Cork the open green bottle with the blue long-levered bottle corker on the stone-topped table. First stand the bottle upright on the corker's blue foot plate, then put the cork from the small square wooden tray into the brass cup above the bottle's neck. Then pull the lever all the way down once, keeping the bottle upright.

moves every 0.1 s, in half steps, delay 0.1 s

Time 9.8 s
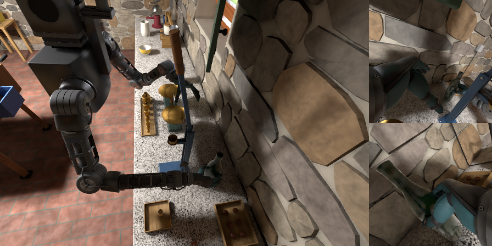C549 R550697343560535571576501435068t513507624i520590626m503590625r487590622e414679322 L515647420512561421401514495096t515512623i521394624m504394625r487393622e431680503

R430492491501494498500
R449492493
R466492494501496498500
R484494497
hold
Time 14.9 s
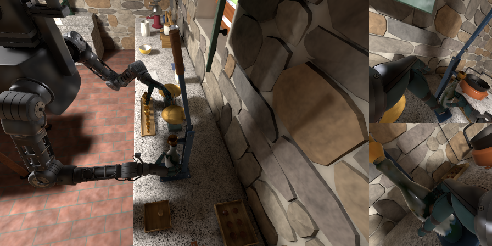C549 R498700358559531575579499438096t515487623i520604625m503606625r487605622e360686329 L476647413512561421401514496096t515512623i521394624m504394625r487393622e393680496

hold
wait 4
R497500501
hold
hold
hold
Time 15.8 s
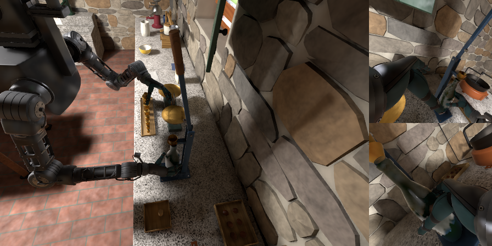C549 R498700358559531575579499438096t515490624i521603625m504604625r488604622e360686329 L476647413512561421401514496096t515512623i521394624m504394625r487393622e393680496

R510498507498500504500
R519496511495500507500t500505501i500494501m500495500r500496500
R516496509i500493501
Rt500506500i500494500r500496500
Rt500504500i500496500m500495500r500496500
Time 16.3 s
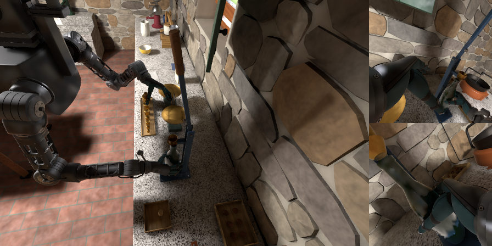C549 R501699359558534574579500438088t515495625i521597626m504599625r488600622e363687333 L476647413512561421401514496096t515512623i521394624m504394625r487393622e393680496

Rt500504500i500497500r500495500
Rt500504500i500496500m500495500
Rt500504500i500496500m500495500r500495500
Rt500504500i500496500m500495500r500495500
Rt500504500i500496500m500495500r500495500
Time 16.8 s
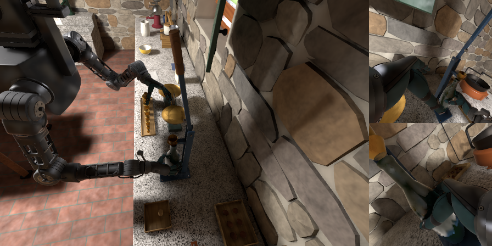C549 R501699359558534574579500438075t515501625i521591626m504592625r488593622e363687333 L476647413512561421401514496096t515512623i521394624m504394625r487393622e393680496

Rt500499500i500496500m500495500r500495500
Ri500496500m500495500r500495500
Rt500507500i500497500m500498500r500495500
Rt501526499i500489500m500495499
Rt502542494i499480499m500490499r500495500
Rt503545492i499477498m500488498r500494500
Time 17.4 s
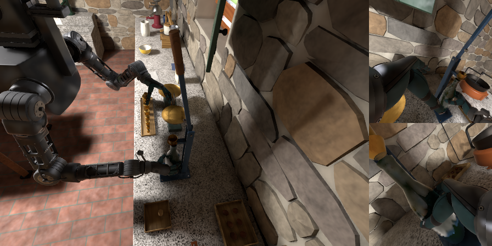C549 R501700359558534574579500438069t515504625i521587626m504588625r488588622e363687333 L476647413512561421401514496096t515512623i521394624m504394625r487393622e393680496

Rt503545491i499475497m500485498r500493500
hold
R501498498
R501494498
R498494499
R496496498
R494496498
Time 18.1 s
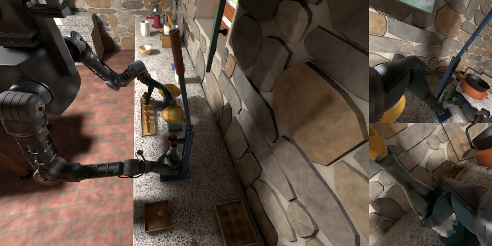C549 R500699360558535574579500438067t515505625i520587626m503588625r487588622e363687333 L476647413512561421401514496096t515512623i521394624m504394625r487393622e393680496

R494496498
R496496498
hold
hold
R499498497
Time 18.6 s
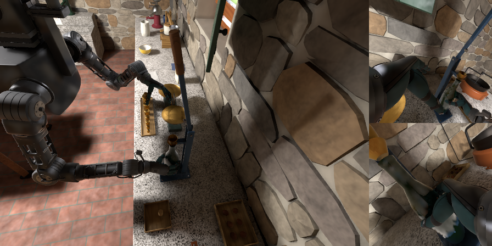C549 R499699359558534574579500438067t515505625i520587626m503588625r487588622e361687333 L476647413512561421401514496096t515512623i521394624m504394625r487393622e393680496

R497500497
R499502497
R499504497
R501504498
Rt502534495i500481498m501489498r500495500
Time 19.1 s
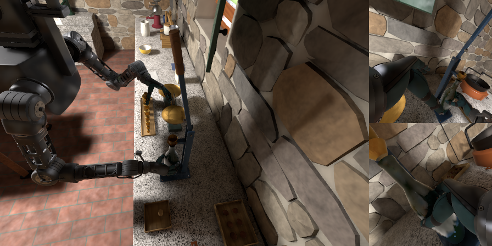C549 R499699359558534574579499438067t516505625i521587626m503588625r487588622e361687332 L476647413512561421401514496096t515512623i521394624m504394625r487393622e393680496

Rt500512500i500494500m500496500r500498500
Rt499499500i500501500m500501500r500501500
Rt499498500i499504500m499504500r500504500
Rt499496500i499505500m499506500r500506500
Rt499487499i499513500m500515500r500515500
Rt500487498i500510500m501512500
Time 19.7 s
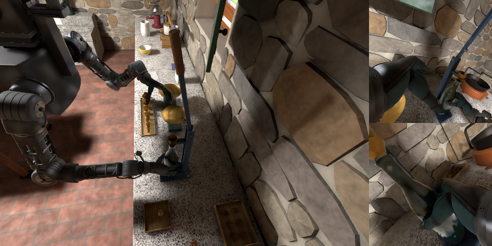C549 R499700359558534574579500438077t515500624i520592626m503593625r487593622e361687332 L476647413512561421401514496096t515512623i521394624m504394625r487393622e393680496

Rt500492499i501507499
Rt500499500i501503499
hold
hold
hold
hold
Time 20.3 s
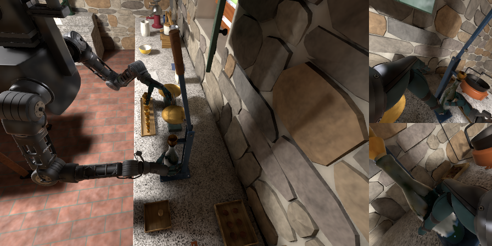C549 R499700359558534574579500438096t515490624i521603625m504603625r487604622e361687332 L476647413512561421401514496096t515512623i521394624m504394625r487393622e393680496

R487498486
R471496466
R455492443
R448490429499500502500t500507501i500494501m500494500r500495500
R456498420491496507500t500514501i500486501m500488500r500489500
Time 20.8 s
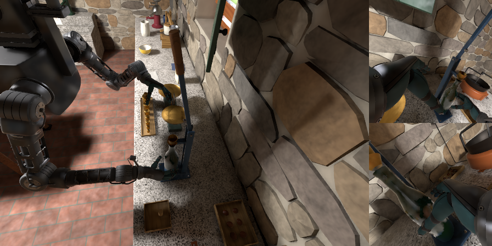C549 R492699350558535574579500438096t515490624i521603625m504603625r487604622e356684325 L476647413512561421401514496096t515512623i521394624m504394625r487393622e393680496

R470508417480494511500i500487500m500488500r500489500
R485514419474492515500t500510500i500490500m500488500r500489500
R492520423471490518500t500509500i500490500m500488500r500489500
R496522420470490520500t500510500i500490500m500488500r500489500
R497520420470492520500t500509500i500496500m500495500r500495500
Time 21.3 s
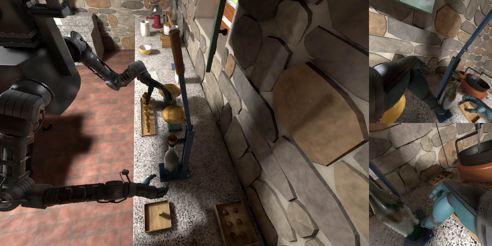C549 R486703328547556568583497444060t515508625i521584626m504584625r488586622e352670303 L476647413512561421401514496096t515512623i521394624m504394625r487393622e393680496

R497522422470492520500t500502500i500497500m500496500r500495500
R498524423467490521500t500502500
R498526425467490521500i500497500
R500526428470492520500t501511498i500493499m500496499
R501526433472492519500t500503499i500497499m500499499
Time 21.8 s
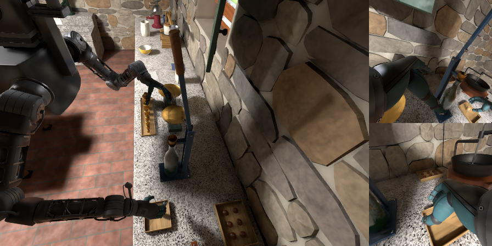C549 R484710306529581550588498452049t515514625i521578626m504578625r488579622e359655288 L476647413512561421401514496096t515512623i521394624m504394625r487393622e393680496

R502522440473492517500t500499500i500501500m500501500
R502518455477494512500e526476485
R502514470485496509500
R502506486491498505500i500501500
hold
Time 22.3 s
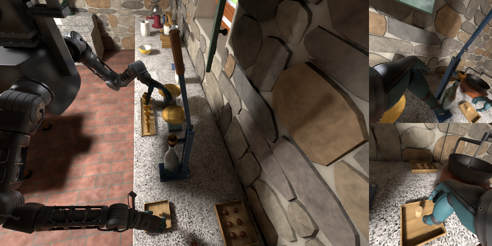C549 R484716293516592535590500457047t515516625i521578626m504578625r488579622e366648284 L476647413512561421401514496096t515512623i521394624m504394625r487393622e393680496

R499500502
hold
R501502503
R509512515
R515522526
R517530531
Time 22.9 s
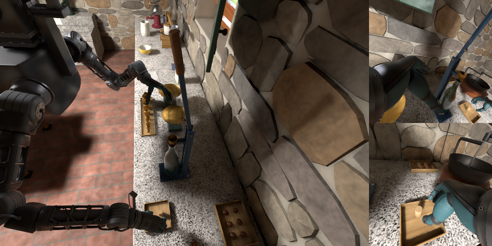C549 R485717294516593534590500457048t515516625i521578625m504578625r488579622e367649284 L476647413512561421401514496096t515512623i521394624m504394625r487393622e393680496

R515534526t500506500i500494500m500494500r500494500
R509534519t500512500i500488500m500488500r500488500
R506530511t500512500i500488500m500488500r500488500
R502518505t500512500i500487500m500488500r500487500
Rt500506500i500497500m500495500r500493500
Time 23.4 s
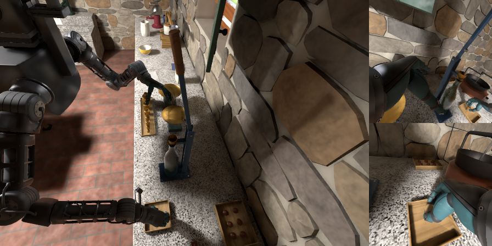C549 R488725300516593534590500457028t515525625i521568626m504568625r488569622e371657289 L476647413512561421401514496096t515512623i521394624m504394625r487393622e393680496

Rt500506498i500496499m500498499r500494500
Rt501512496i500494498m500497499r500496500
Rt502518493i499489496m500494497
hold
R501496498t501516495i499489496m500492497r500499500 L501498498t500495501i500505501m500506500r500506500
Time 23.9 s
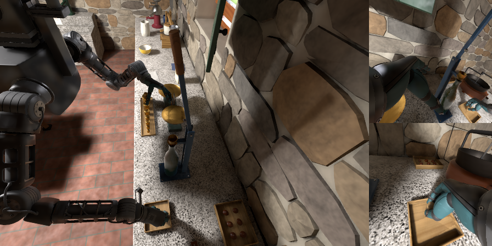C549 R488726300516593534590500457016t515532623i521563625m504564625r487559622e371657290 L476647413512561421401514496096t515512623i521394624m504394625r487393622e393680496

R500480500t500510497i500492498m500495498 L503482493498500499500t500489501i500512501m500512500r500512500
R501458503 L508460486494500499500t500489501i500514501m500512500r500512500e532482503
R503432514500498500500 L514436478490500498500t500487500i500512500m500512500r500512500e551468503
R505414533 L517418470490502498500t500488500i500511500m500512500r500512500e565456500
R508406547500498500500 L518406462488502497500t500488500i500509500m500512500r500511500e573446497
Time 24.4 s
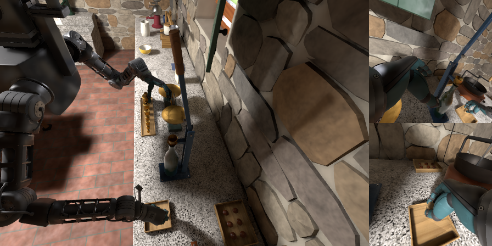C549 R489717302516593534591500458016t515532623i521562625m503564625r488558622e370654287 L478639410513557419401515495076t515499624i521409626m504407625r488407622e399676496

R508410558t501513496i499492497m501494498 L520402463488502497500t500489500m500503500e574438499
R509410560502496501500t501515496i499491497 L518402462486502496500t500497500i500503500m500503500e572432500
R511408561502496501500t501517495i499490497m501493498 L517402461486502496500t500490499i500507499m500504499e571420507
R511406561500496500500 L517402461487500499500t501478496i500514498m500510499r500501500e565416502
R509408560 L517402461487500499500t500502500i500499500m500501500e557414499
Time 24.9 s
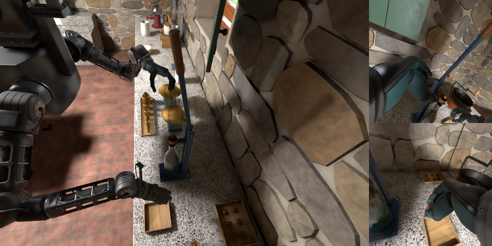C549 R491692316516593534592500460015t515532624i521562625m504564625r488558622e373648284 L483612399512547413402517495052t515486624i521420625m504418625r488418622e419658496

R510406559500496500500t501516495i500489496 L517404460486502496500e552408496
R510408559 L517404460488502497500e545406496
R510408559502496501500 L516404459488502497500e539400495
R510408559 L516404459486500496500e532396496
R511408561500496500500 L517404460486500496500e524404489
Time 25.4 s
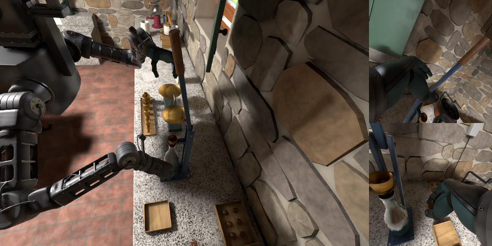C549 R493666333515593535593500462015t515532624i521561625m504563625r488558622e384645285 L488586388512537408402518494053t515487624i521419625m504419625r488418622e433633495

R511406559 L516404459486502496500e519426460
R512410558500496500500 L516404459486502498500e513444449
R512418553 L516404459486500498500
R510438543 L515408461486500496500
R507456529500498500500t501514495i499491497 L514416462486502496500
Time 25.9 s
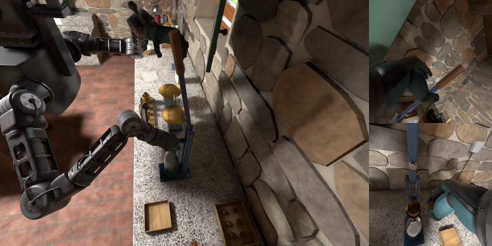C549 R496642349514593535594500465015t515532624i521561625m504563625r488558622e403644292 L493559377512525404402519493053t515487624i521419625m504419625r488418622e438612485

R502478516t500512496i499492497m500494497 L513436471488500497500
R500494504t500510497i499494498 L509456480490500498500e498468480
Rt500511497m500495498 L504478491e498476499
hold
hold
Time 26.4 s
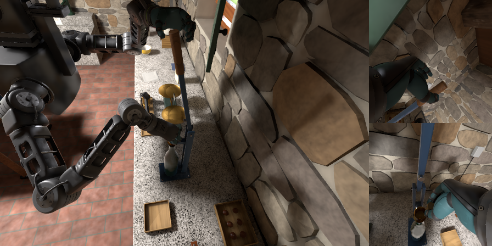C549 R496636353513593535594500466016t515531624i521561625m504563625r488558622e408643295 L496543370511516402403521492053t515487624i521419625m504419625r488418622e438602477

hold
R504502515498500499500t501515496i500492498m501494498 L502504486e498492499
R510506528494500499500t502524491i500487495m501492496 L506508472e497478497
R510510533494500499500t503526490i500485495m501491496 L507510459e496468489
R509514526494500499500t503527489i499484494m500489495r500499500 L508512451e494470478
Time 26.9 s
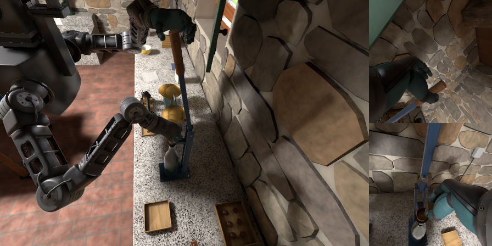C549 R497637356513593533594499466015t515532624i521561625m504563625r488558622e411643297 L496544367511516402403521492053t515487624i521419625m504419625r488418622e438599476

R504522515 L507510449e493472471
R500528504t502526490 L508508451t500495500i500505500m500505500r500505500e491468474
R500528500 L505506459e492468479
R500524500 L505506469t500495500i500505500m500505500r500505500e492474483
R500514500 L502504481t500496500i500505500m500505500r500505500e494484489
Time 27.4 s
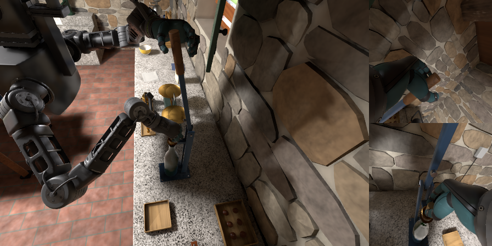C549 R499643359514594531594497466014t515533624i521561625m504563625r488557622e411645299 L498546354511516402403521492046t515484624i521423625m504423625r488422622e436591470

Rt502520493i499488496m501491497 Lt500496500i500505500m500505500r500505500
Rt501507498i500496499m500497499 Lt500496500i500505500m500505500r500505500
Rt500499500i500501500m500501500r500501500 Lt500496500i500505500m500505500r500505500
Rt500497500i500503500m500503500r500504500 Lt500496500i500505500m500505500r500505500
Rt500496500i500505500m500505500r500506500 Lt500496500i500505500m500505500r500505500
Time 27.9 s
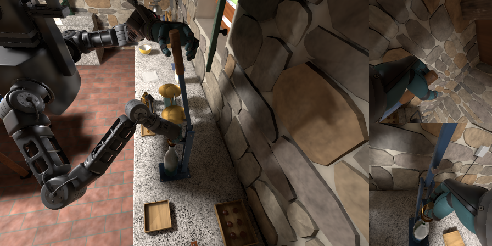C549 R499645359514594531594497466016t515531624i521562625m503564625r488557622e410646298 L499547351512516402403521492033t515479624i521430625m504430625r488429622e435589468

Rt500486500i500513500m500513500r500518500 Lt500496500i500505500m500505500r500505500
Rt500488500i500511500m500510500 Lt500496500i500505500m500505500r500505500
Rt500492500m500505500r500511499 Lt500495500i500505500m500505500r500505500
Lt500495500i500505500m500505500r500505500
Lt500495500i500506500m500505500r500505500
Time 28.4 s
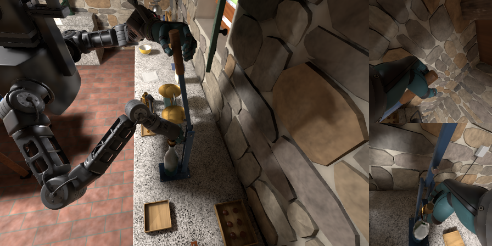C549 R499645359514594531594497466041t515519624i521574625m504576625r487575622e410646298 L499547351512516402403521492021t515473624i521437626m504437625r488436622e435589468

Lt499495500i500506500m500505500r500505500
Lt499495500i500506500m500505500r500505500
Lt500495500i500506500m500505500r500505500
Lt500495500i500505500m500505500r500505500
Lt501495499i500503499m500501500r500507500
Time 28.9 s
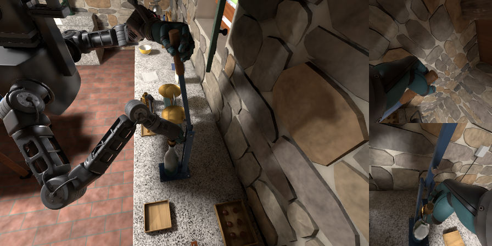C549 R499645359514594531594497466042t515518624i521575625m504575625r487576621e410646298 L499547351512516402403521492005t515466625i521446626m504446625r488445622e435589468

R498498499 L497500501t502483493i499509495m500503497r500505500
R497482492 L481504498501500494500t504469485i498519490m500506495e502496512
R495466481 L459510493501500487500t505463479i498524486m501509494e501490527
R489472450507500499500 L433520489502500479500t504471484e501488538
R483492419512500497500 L410530485505500474500i497525486m501506497r500502499e504508537
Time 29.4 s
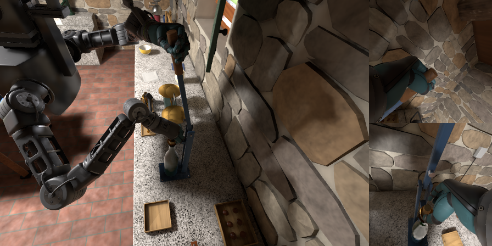C549 R498641357514594531594497466042t515518624i521575625m504575625r487576621e411644298 L495548351513516402404525492000t516455621i522448625m504451622r488451622e435588471

R479510402518500495500 L400542485506500470500t504475486r501508496e509532526
R482518396520500493500 L400548485505500467500e510542517
R481522394520500493500 L402554486505500467500t504474486i498526486e509546508
R481522394519500495500 L403562487505502469500r502505498e508550506
R482524396519500495500 L408568486505502469500e506546501
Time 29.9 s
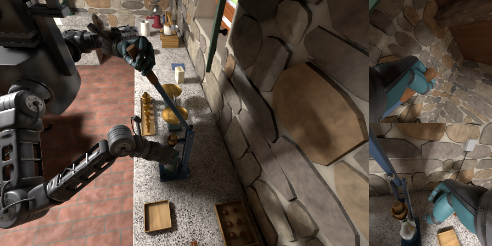C549 R494642332518587545594498466042t515518624i521575625m504575625r487576621e387642284 L470558346517517403415551493000t516454621i521448625m505452622r487453621e437595476

R483522403518500495500 L412574488505500467500i498527485m499506497
R485518424512500497500 L416580488505500469500
R489512450510500498500 L422586490505500469500e502548494
R495508476 L426592490505500469500t504474486e502532496
Re499500502 L432596490506500470500i497528485m501505498e499530493
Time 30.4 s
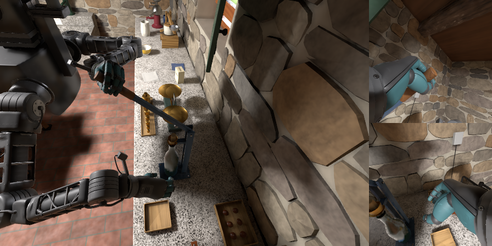C549 R490647309521579558594500466042t515518624i521575625m504575625r487576621e375651286 L448576342522516404434575497000t515454621i521448625m504454621r488453621e438606475

R500500500e498496499 L439600491506500470500e500540491
L444606493505500467500r501505497e496566489
L450608494505500467500e488606493
L457610494505500469500e477628497
L464614498505502469500i496528484r500503498e466632507
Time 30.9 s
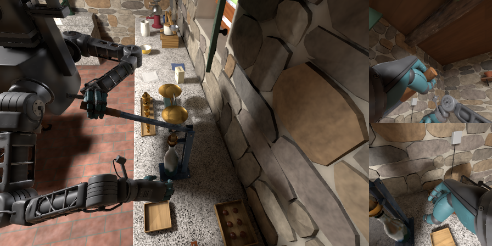C549 R490647308521579558594500466042t515518624i521575625m504575625r487576621e375651286 L432601339527514405459591502000t516454621i522448625m504455622r489454620e437621472

L470616498505502467500e456628511
L478620499505500467500i496529484e451614514
L485622500505500467500
L493624501505500467500
L499622502505500467500t504475487e482528505
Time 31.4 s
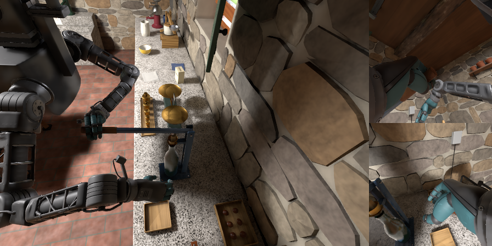C549 R489647308521579558594500466042t515518624i521575625m504575625r487576621e375650286 L424629338530510405487599507000t515454621i522448625m504455622r488454620e427649474

L507622503505500469500e480532502
L513622506505500467500m501504498r501502499e475538502
L521654507512500468500t504474484i496529486r501502499e467548501
L527622507504500467500e466544488
L533616510505500467500r500502499e468536488
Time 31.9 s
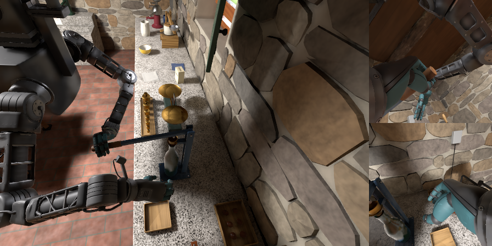C549 R489648308521579558594500466042t515518624i521575625m504575625r487576621e375651286 L425658338533506406516598512000t516451620i522446626m504457621r488453620e421659474

L535608511506500472500e469532482
L531586509505500478500e475524483
L525564508503500484500e481516483
L517540507502500490500e490510489
hold
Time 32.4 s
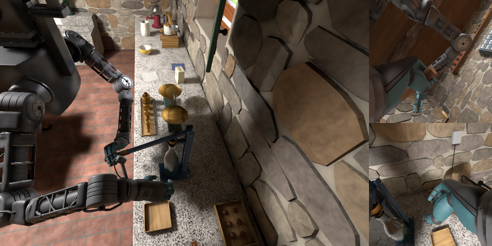C549 R490647308521579558594500466042t515518624i521575625m504575625r487576621e375650286 L431678339533501406537592514000t516449620i523445626m504456621r488452620e414666470

hold
hold
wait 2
R501498503
hold
R501500503
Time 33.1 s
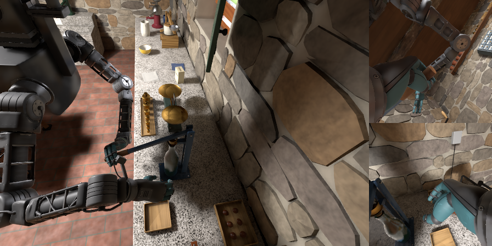C549 R490647308521579558594500466042t515518624i521575625m504575625r487576621e375651286 L431678339533502406538591515000t516448619i523444627m504456621r488451620e414666471

hold
hold
L506516507499498502500e489510500
L498494506499498508500e485514509
L484458502495500517500i496529486
L478426501494500524500
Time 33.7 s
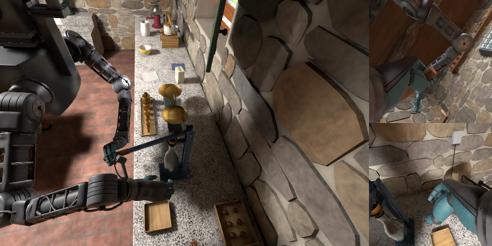C549 R490647309521579558594500466042t515518624i521575625m504575625r487576621e375650286 L430675339533504406532593516000t516449619i523445626m504457621r488452620e413668472

L478412501494500528500
L482406501494500530500e472526514
L489404504493498532500
L494402504493498532500
L502400505493500532500
